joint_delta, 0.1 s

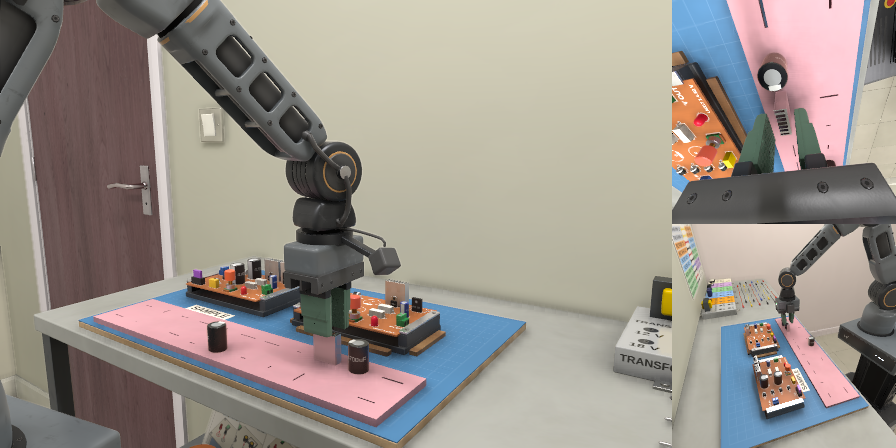R joints 29 21 114 0 45 71, 420 -200 75, 0 0 -100, -98 18 0, 24. Torso joints 493. Base. Camera -141 -496 306, 88 44 -17, 44 -90 -1

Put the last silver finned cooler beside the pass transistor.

R500508502500491500500 B500500500
